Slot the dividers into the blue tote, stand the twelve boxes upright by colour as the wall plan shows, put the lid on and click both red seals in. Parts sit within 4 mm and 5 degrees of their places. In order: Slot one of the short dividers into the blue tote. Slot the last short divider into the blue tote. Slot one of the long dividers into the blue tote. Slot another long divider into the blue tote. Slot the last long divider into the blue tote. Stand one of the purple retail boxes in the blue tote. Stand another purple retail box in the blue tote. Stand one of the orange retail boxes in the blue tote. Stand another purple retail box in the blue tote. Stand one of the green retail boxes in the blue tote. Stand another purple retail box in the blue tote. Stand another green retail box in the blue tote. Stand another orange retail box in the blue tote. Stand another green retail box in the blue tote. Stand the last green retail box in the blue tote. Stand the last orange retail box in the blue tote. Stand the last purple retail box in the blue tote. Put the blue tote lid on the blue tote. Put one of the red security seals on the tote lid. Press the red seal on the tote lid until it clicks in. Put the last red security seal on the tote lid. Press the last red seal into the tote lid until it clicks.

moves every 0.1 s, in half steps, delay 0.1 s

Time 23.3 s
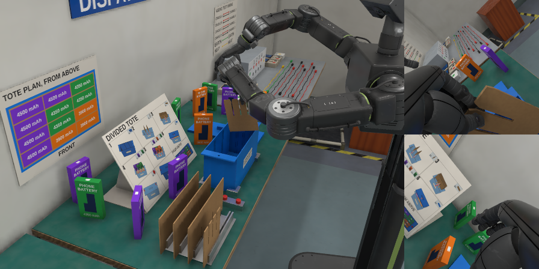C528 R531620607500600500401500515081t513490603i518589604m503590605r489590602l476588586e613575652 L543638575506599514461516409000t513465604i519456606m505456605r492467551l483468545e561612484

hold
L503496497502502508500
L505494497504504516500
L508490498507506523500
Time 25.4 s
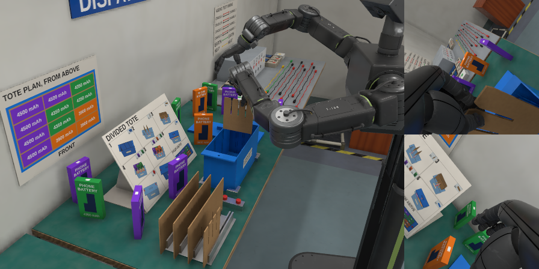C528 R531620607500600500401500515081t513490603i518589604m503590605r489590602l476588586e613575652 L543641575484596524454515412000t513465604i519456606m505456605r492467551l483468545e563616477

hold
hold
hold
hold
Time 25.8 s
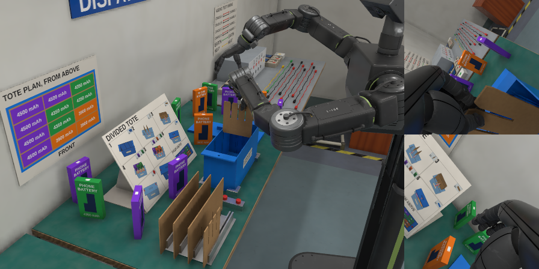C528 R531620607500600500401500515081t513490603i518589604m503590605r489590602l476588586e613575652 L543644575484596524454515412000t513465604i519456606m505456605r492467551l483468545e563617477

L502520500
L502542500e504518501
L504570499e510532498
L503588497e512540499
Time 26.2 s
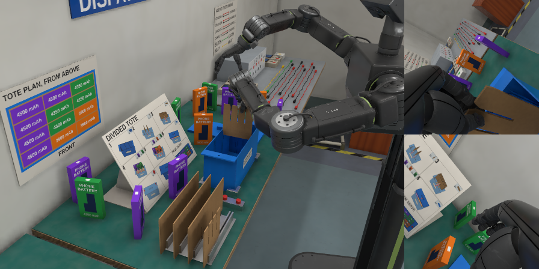C528 R531620607500600500401500515081t513490603i518589604m503590605r489590602l476588586e613575652 L543649575484596524454515412000t513465604i519456606m505456605r492467551l483468545e564620477

L503602497e517550502
L501608498e518552506
L501606498e520552508
L501598498e519548510
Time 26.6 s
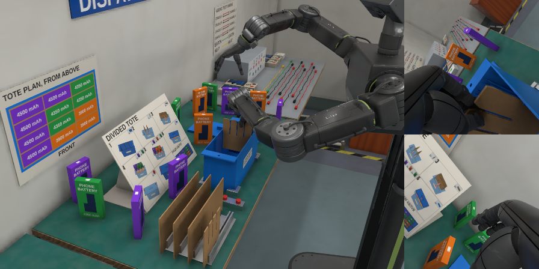C528 R531620607500600500401500515081t513490603i518589604m503590605r489590602l476588586e613575652 L543667575485596524454515412000t513465604i519456606m505456605r492467551l483468545e566628477

L503582497e516540508
L504562499e513530509
L504538499
hold
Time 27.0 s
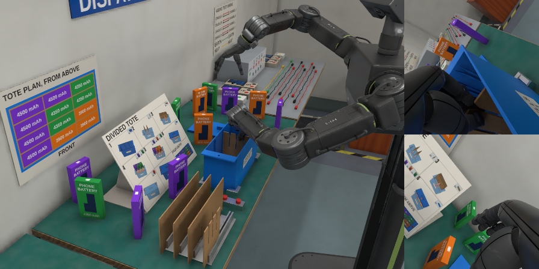C528 R531620607500600500401500515081t513490603i518589604m503590605r489590602l476588586e613576652 L543678575484596524454515412000t513465604i519456606m505456605r492467551l483468545e569633478

L501504498
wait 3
Lt502484493i498509496m499508496l500501500
L501496498t500501500i500501500m500501500l500500501
Li500499500m500499500l500499500
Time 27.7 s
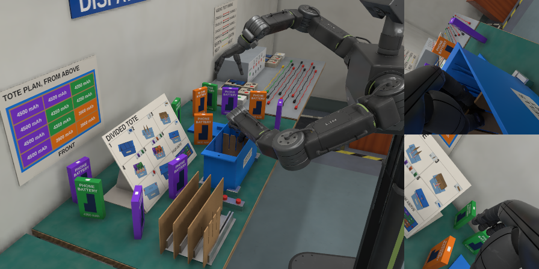C528 R531620607500600500401500515081t513490603i518589604m503590605r489590602l476588586e613575652 L543679575484596524454515412000t513465604i519455606m505455605r492467551l483468546e569634478

Lt500501500i500499500m500498500l500499500
Lt500501499i500498499m500498499
L502496500t500502500i500497500m500497500
L502488500t500507500i500491500m500494500r500500502l500500501
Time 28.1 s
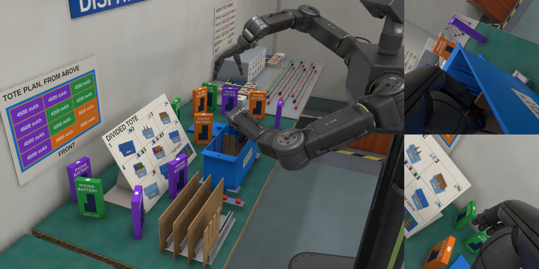C528 R531620607500600500401500515081t513490603i518589604m503590605r489590602l476588586e613575652 L543679575484596524454515412002t513468604i519453606m505453605r492467550l482467546e569634478

L504476499i500494499r500499503
L503460497t500504500i501497499l500500501
L503450497r500500503l500500501
L501458498r500500502l500500501
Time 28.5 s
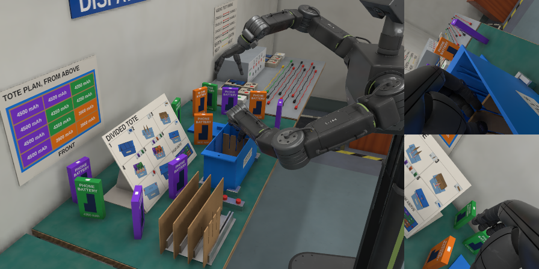C528 R531620607500600500401500515081t513490603i518589604m503590605r489590602l476588586e613575652 L543675575484596524454515412014t513474604i520447605m505447605r492466553l482467547e568631477

Ll500500501
L502490500r500500501l501500501
Ll501500501
Ll500500501
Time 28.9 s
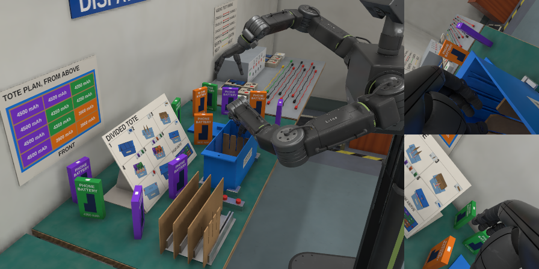C528 R531620607500600500401500515081t513490603i518589604m503590605r489590602l476588586e613575652 L543671575484596524454515412014t513474604i520447605m505447605r492466555l482467548e567630477

Ll500500501
Ll500500501
L503494497t500503500i500497500m500496500l500500501
L503476493502498500500t500507500i500493500m500493500l500500501
L499454486502496500500
L493442461501486496500
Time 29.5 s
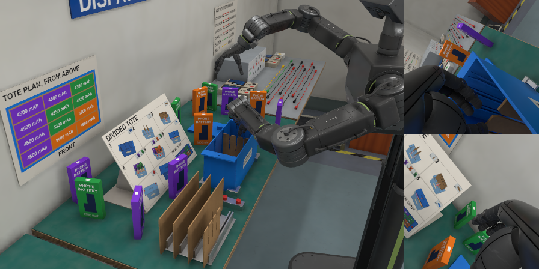C528 R531620607500600500401500515081t513490603i518589604m503590605r489590602l476588586e613575652 L543669575484596525455515412023t513478604i520443605m505443605r492466555l482467550e567629476

L483442430501474494500e504468429
L478462400502464489500e516474404
L474480381502456489500
L472498373504454489500
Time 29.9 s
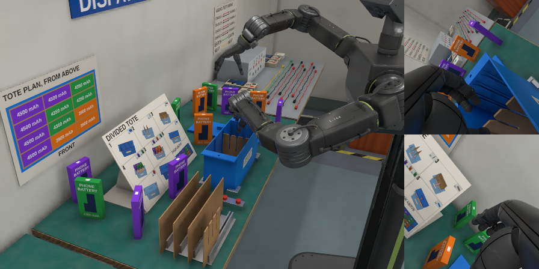C528 R531620607500600500401500515081t513490603i518589604m503590605r489590602l476588586e613575652 L540661563484596523469517407028t513481604i520440605m505440605r492466555l482467550e569625462

L471504371502452489500
L471506371502452489500
L471508371502452489500
L470506372502452489500
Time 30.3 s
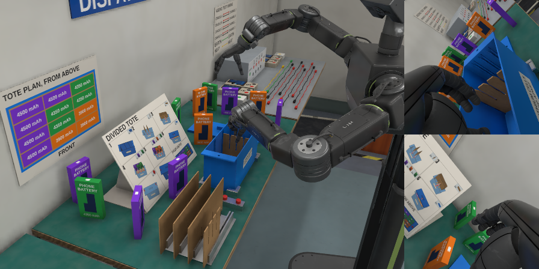C528 R531620607500600500401500515081t513490603i518589604m503590605r489590602l476588586e613575652 L535661542484597520496520402028t513481604i520440605m505440605r492466555l482467550e577623445

L470508372502452489500e557474419
L470506372502452489500e557472427
L471506371502452491500
L471506371502452491500
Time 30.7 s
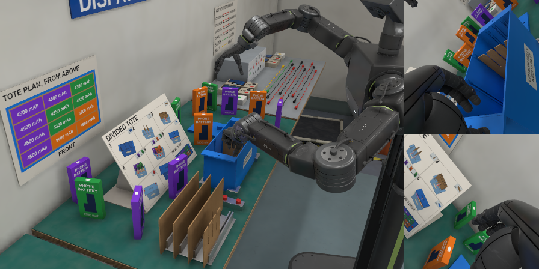C528 R531620606500600500401500515081t513490603i518589604m503590605r489590602l476588586e613575652 L530663521485597517524521405028t513481604i520440605m505440605r492466555l482467550e587619432

L471506371500450492500
L472506373500450492500
L470506374501450494500
L470508374501452494500
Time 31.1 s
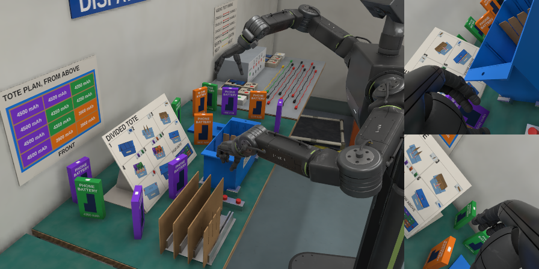C528 R531620606500600500401500515081t513490603i518589604m503590605r489590602l476588586e613575652 L525664500485598514551519416028t513481604i520440605m505440605r492466555l482467550e597615423

L470506372501452494500
L472506373501452494500
L472506373501450496500
L472506375501450496500
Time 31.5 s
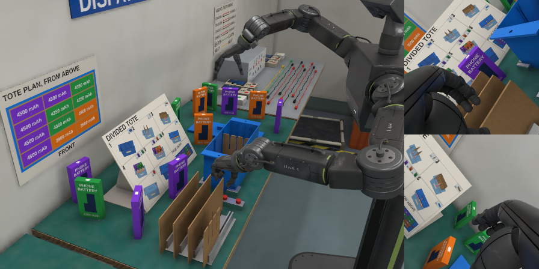C528 R531620606500600500401500515081t513490603i518589604m503590605r489590602l476588586e613575652 L520665479486598511572518433028t513481604i520440605m505440605r492466555l482467550e604611418

L473506379501452496500
L475504395499460496500
L480502416500468498500
L489500447500480498500
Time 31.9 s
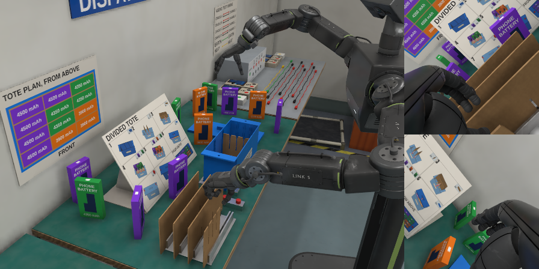C528 R531620606500600500401500515081t513490603i518589604m503590605r489590602l476588586e613575652 L515666460486599508587516454028t513481604i520440605m505440605r492466555l482467550e608609416

L496500474
L500498492498496500500
hold
hold
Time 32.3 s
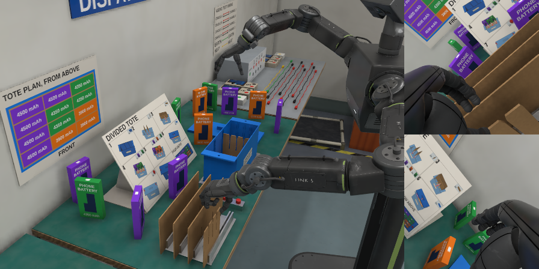C528 R531620606500600500401500515081t513490603i518589604m503590605r489590602l476588586e613575652 L514667455486599507590516460028t513481604i520440605m505440605r492466555l482467550e608609416

hold
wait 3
L503498505
hold
hold
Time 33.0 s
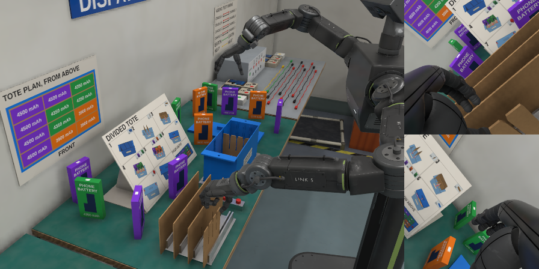C528 R531620606500600500401500515081t513490603i518589604m503590605r489590602l476588586e613575652 L514666455486599506590516460028t513481604i520440605m505440605r492466555l482467550e608609416

hold
hold
L505528505t500496500i500504500m500505500
L506556507500498500500
L508572506t500496500i500504500m500505500
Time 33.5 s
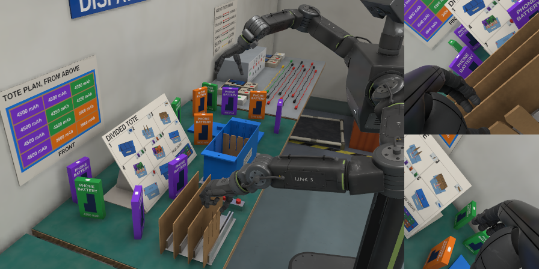C528 R531620606500600500401500515081t513490603i518589604m503590605r489590602l476588586e613575652 L514669455486599506590516460024t513479604i520442605m505443605r492466555l482467550e608610416

L505566503t500496500i500504500m500505500e486518510
L504542501i500504500m500505500
Lt500497500i500504500m500505500
L502504501t500497500i500504500m500505500
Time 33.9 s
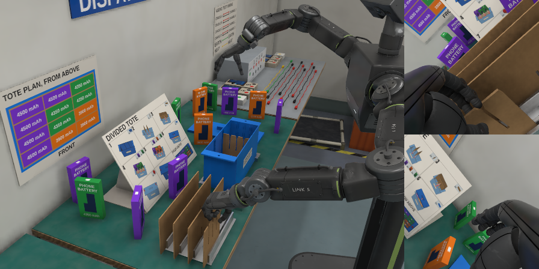C528 R531620606500600500401500515081t513490603i518589604m503590605r489590602l476588586e613575652 L514679456486599507591516461014t513475604i520447605m505449605r492466555l482467550e606612418

L502500501t500497500i500504500m500505500
Lt500496500i500505500m500506500
Lt500496500i500505500m500506499
Lt500496500i500505500
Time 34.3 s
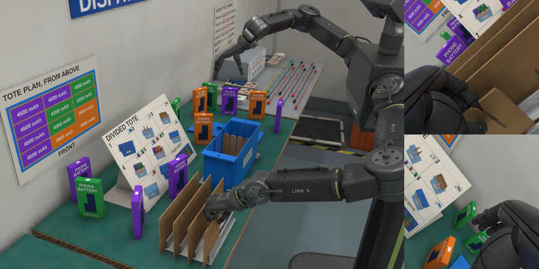C528 R531620606500600500401500515081t513490603i518589604m503590605r489590602l476588586e613575652 L514679456486599506591516461005t513471604i520452605m505455606r492466555l482467550e606613418

Lt500496500i500505500m500501499
Lt500495498i499502499m500503498
Lt501483493i498507496m499509495r500500498l500499498
Lt503473486i497512493m498515491l501500498
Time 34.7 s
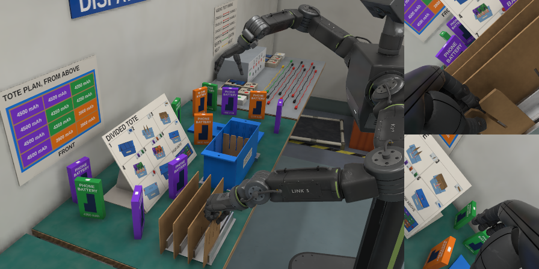C528 R531620606500600500401500515081t513490603i518589604m503590605r489590602l476588586e613575652 L514679456486599506591516461000t513469604i520456605m505456605r492466555l482467550e606613418

Lt504472485i497513493m498516490r500500497l501500498
Ll501500498
Li495512494r500500498
Ll501501498
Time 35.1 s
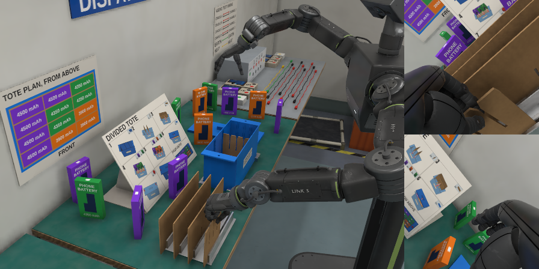C528 R531620606500600500401500515081t513490603i518589604m503590605r489590602l476588586e613575652 L514679456486599506591516461000t512467603i516457604m505457605r492466552l483467547e606613418

hold
hold
hold
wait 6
L502486501
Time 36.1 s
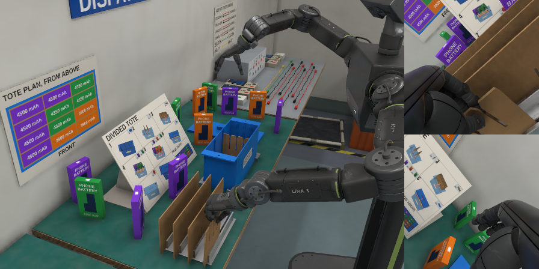C528 R531620606500600500401500515081t513490603i518589604m503590605r489590602l476588586e613575652 L514679456486599506591516461000t513467603i520457604m506457605r492466551l483468546e606613418

L502472501
L502452501
L502436501
L503418505500502500500
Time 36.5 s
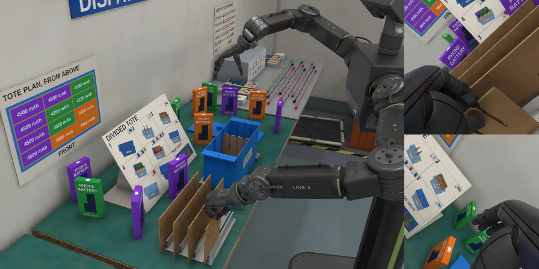C528 R531620606500600500401500515081t513490603i518589604m503590605r489590602l476588586e613575652 L514673456486599506591516461000t513467603i520457604m506457605r492466551l483468546e607610417

L505404511500506500500
L506390527500518498500
L511382545498528499500
L514380560498538499500
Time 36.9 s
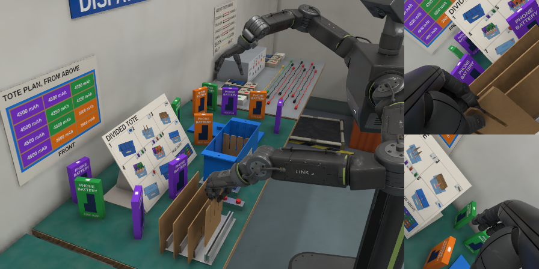C528 R531620606500600500401500515081t513490603i518589604m503590605r489590602l476588586e613575652 L515657459487599507587515454000t514467603i520457604m506457605r492466551l483468546e609606416

L514382569498544499500
L516386574497548497500
L516390576497550497500
L517400582499550496500
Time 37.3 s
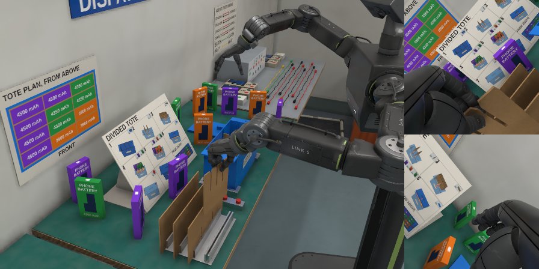C528 R531620606500600500401500515081t513490603i518589604m503590605r489590602l476588586e613575652 L517638470490599508573513433000t514467603i520457604m506457605r492466551l483468546e604605418

L519412588500550498500e438494533
L521430598500550498500
L523446606500550498500
L525464615500550498500
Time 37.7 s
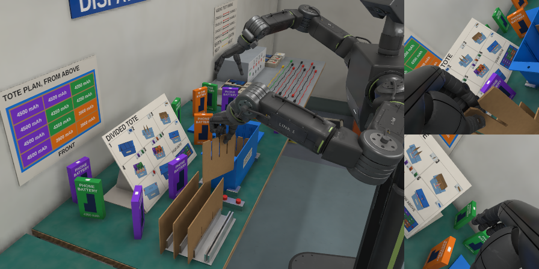C528 R531620606500600500401500515081t513490603i518589604m503590605r489590602l476588586e613575652 L520626485493599509552511415000t514467603i520457604m506458605r492466551l483468546e594604423

L525478622501548498500
L526488627501548498500
L527494629502548500500e430506568
L529500629502548500500e434494569
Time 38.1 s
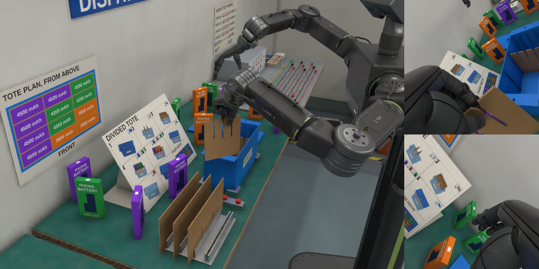C528 R531620606500600500401500515081t513490603i518589604m503590605r489590602l476588586e613575652 L524623506497599511527511404000t514467603i520457604m506458605r492466551l483468546e583606433

L529504629502548500500e434492577
L528512627504548499500e440492578
L527520623504548499500e440494586
L526532619504548501500e447506589
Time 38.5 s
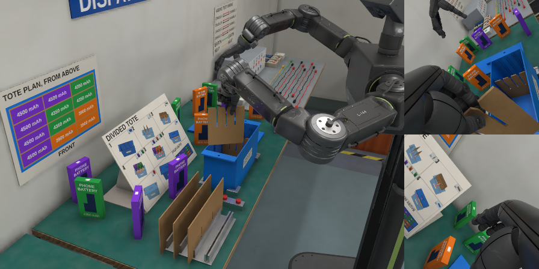C528 R531620607500600500401500515081t513490603i518589604m503590605r489590602l476588586e613575652 L528625527501599512500512401000t514467603i520457604m506458605r492466551l483468546e572604445

L526542617504548501500e452516594
L525550613504546501500e457508595
L523554606504544501500e463510595
L521550588504538501500
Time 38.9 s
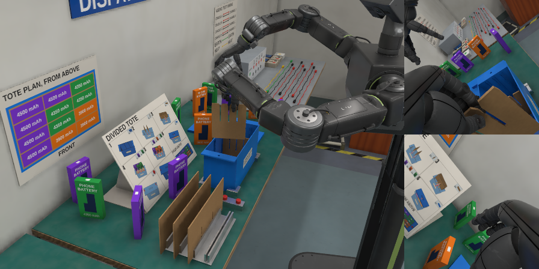C528 R531620607500600500401500515081t513490603i518589604m503590605r489590602l476588586e613576652 L532633546505599513474514405000t514467603i520457604m506458605r492466551l483468546e565606460

L516540568504530501500
L512524542504518501500
hold
hold
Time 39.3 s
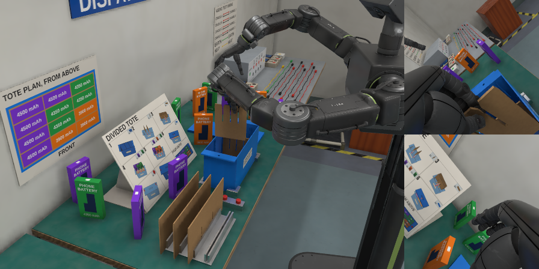C528 R531620607500600500401500515081t513490603i518589604m503590605r489590602l476588586e613575652 L534638555507599515461516409000t514467603i520457604m506458605r492466551l483468546e563608469

hold
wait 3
L501500498
L501500496
hold
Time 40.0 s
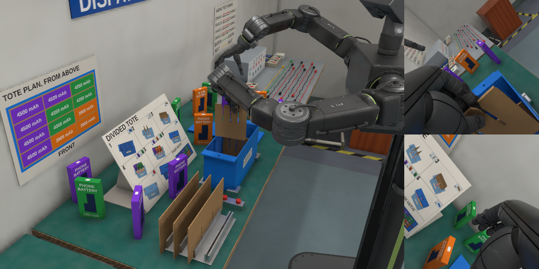C528 R531620607500600500401500515081t513490603i518589604m503590605r489590602l476588586e613575652 L534638555506599515461516409000t514467603i520457604m506458605r492466551l483468546e563609469

hold
hold
hold
L504502499497504505500
L506508501496508507500e496488509
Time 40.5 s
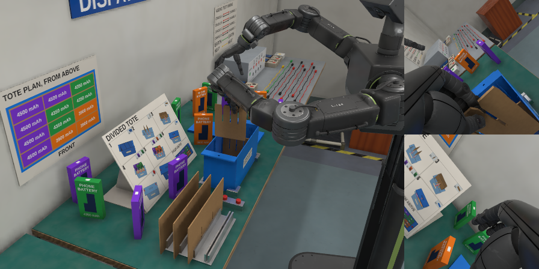C528 R531620607500600500401500515081t513490603i518589604m503590605r489590602l476588586e613575652 L534638555506599515461516409000t514467603i520457604m506458605r492466551l483468546e563609469

L507516503496510507500e496490511
L507522503497508505500e497488507
L504530501
L504530499
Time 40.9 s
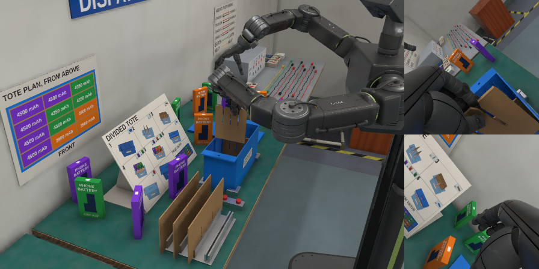C528 R531620607500600500401500515081t513490603i518589604m503590605r489590602l476588586e613575652 L534641555503599512456513411000t514467603i520457604m506458605r492466551l483468546e562607470

L503522497
hold
hold
hold
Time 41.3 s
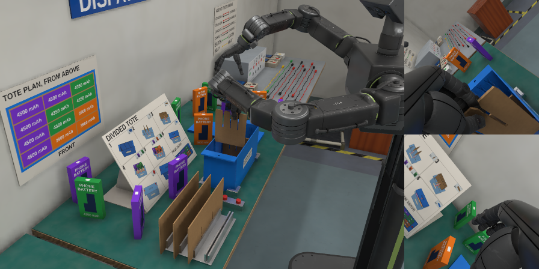C528 R531620607500600500401500515081t513490603i518589604m503590605r489590602l476588586e613575652 L534644555503599512456512411000t514467603i520457604m506458605r492466551l483468546e562608470

L502500500
hold
L502510500
L501530498
L501556498
L501580498
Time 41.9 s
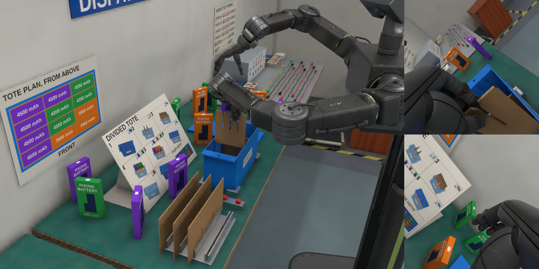C528 R531620607500600500401500515081t513490603i518589604m503590605r489590602l476588586e613575652 L534647555503599512456512411000t514467603i520457604m506458605r492466551l483468546e563610470

L502596500
L504606499e509546510
L504608499
L503604497
